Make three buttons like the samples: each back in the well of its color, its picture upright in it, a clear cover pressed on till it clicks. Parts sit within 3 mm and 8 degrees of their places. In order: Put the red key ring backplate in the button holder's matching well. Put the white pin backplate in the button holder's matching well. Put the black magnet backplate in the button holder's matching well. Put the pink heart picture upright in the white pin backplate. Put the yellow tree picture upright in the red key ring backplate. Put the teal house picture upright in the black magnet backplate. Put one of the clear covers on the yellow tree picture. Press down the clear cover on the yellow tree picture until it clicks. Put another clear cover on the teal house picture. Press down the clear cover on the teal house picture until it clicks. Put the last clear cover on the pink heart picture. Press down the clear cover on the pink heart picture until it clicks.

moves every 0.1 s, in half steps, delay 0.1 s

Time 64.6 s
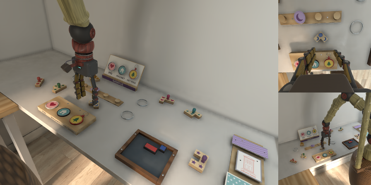C533 R460608394499600499585501448070e445453334

R595496537
R596496539
R596498539
R595496540
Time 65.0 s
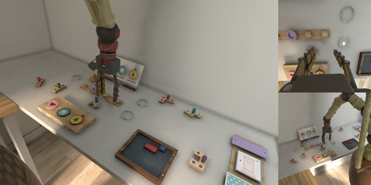C533 R478608402499600499585501448070e456459338

R594496538
R595496540
R595500537
R594502538
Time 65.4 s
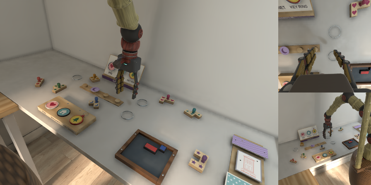C533 R499608411499600499585501448070e467467341

R584514534
R570526528
R546536517
R524538508
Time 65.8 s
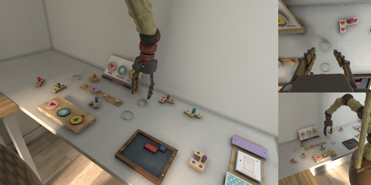C533 R514614417499600499585501448070e475478345

R510530502
R501518499
R500506497
R499502496
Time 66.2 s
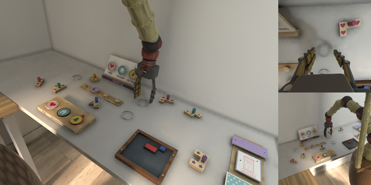C533 R516619418499600500585500448070e477482347

hold
R500498497
hold
hold
R497506497
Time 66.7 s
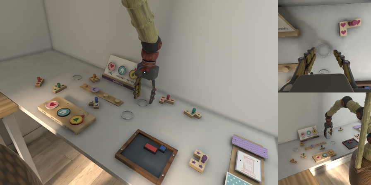C533 R516620418500600500585500448070e477482347

R494516497
R494520497
R499514499
R500508497
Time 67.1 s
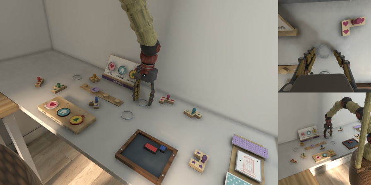C533 R515624418500600500585500448070e477485348

R500504497501500499484
hold
R499496499
hold
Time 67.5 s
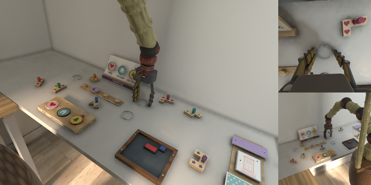C533 R515625418500600500585500448067e477485348

hold
hold
hold
R500486497
R499470496500500500495
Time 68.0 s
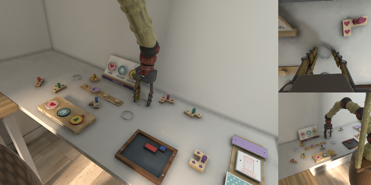C533 R515625418500600500585500448057e477485348

R495448494
R485434487
R461434470
R436446453
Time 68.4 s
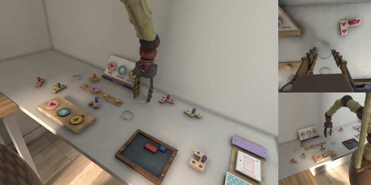C533 R512614417500600501585500448057e473474344

R421466442
R417484438
R416496436
R417498438
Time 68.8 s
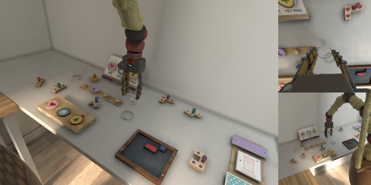C533 R495608405501600500585500448057e463461337

R416496436
R414496435
R414496438
R414496438
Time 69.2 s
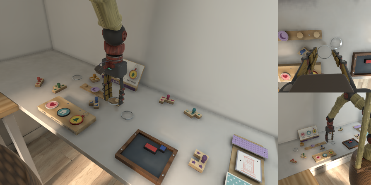C533 R474608390501600500585499448057e453453331

R416496436
R417498438
R420502441
R428508447
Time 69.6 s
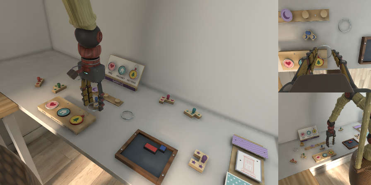C533 R458608379501600500585499448057e443448326

R443518457
R460526469
R479528481
R495524491
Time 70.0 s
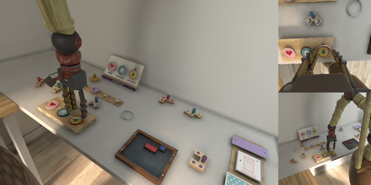C533 R446613371501600500585499448057e439450327

R500514497
R500506497
hold
hold
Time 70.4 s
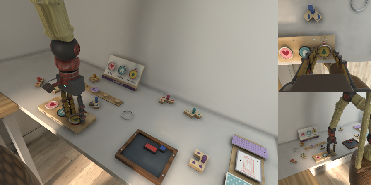C533 R446617371500600500585500448057e439451329

hold
hold
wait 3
R500500497
R499504499
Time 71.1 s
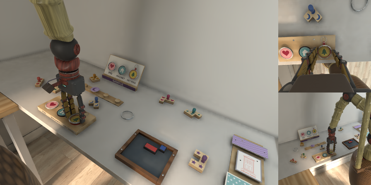C533 R446617371500600500585500448057e439452329

R499504499
hold
R500500497
hold
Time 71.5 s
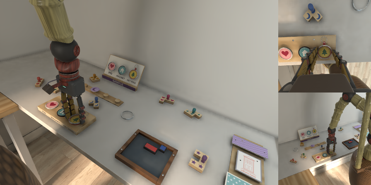C533 R446618371500600500585500448057e439452330

R501500499
R501498499500500500510
R500498497500500500508
R500498497e506498519
